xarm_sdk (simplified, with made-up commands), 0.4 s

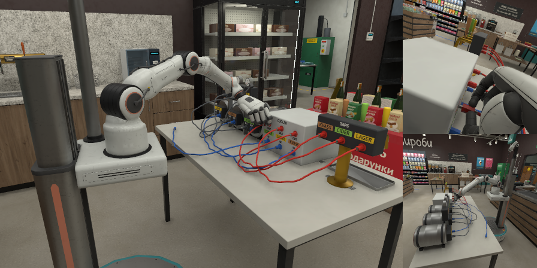R 777 270 939, 36 -14 -92, 12 -97 20, 0, tips 22 57 153, 26 87 156, 9 64 89, -14 61 80, -31 59 72. Base. Camera 44 -959 1362, 28 91 -32, 95 -30 -1
arm.set_servo_cartesian([777.4, 269.6, 938.5, 168.0, -19.7, 11.4])
arm.set_gripper_position(0)
arm.move_thumb(22.2, 57.4, 153.2)
arm.move_index(26.0, 86.9, 155.7)
arm.move_middle(9.0, 64.2, 89.0)
arm.move_ring(-14.3, 61.0, 79.8)
arm.move_little(-31.1, 59.1, 72.4)
base.move(0.0, 0.0, 0.0)

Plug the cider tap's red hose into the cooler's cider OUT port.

arm.set_servo_cartesian([782.2, 270.3, 939.2, 168.0, -19.8, 11.5])
arm.move_thumb(28.3, 80.6, 139.2)
arm.move_index(29.7, 64.0, 142.9)
arm.move_ring(-14.6, 60.7, 79.8)
arm.move_little(-30.3, 58.8, 72.9)
base.move(0.1, 0.0, 0.0)
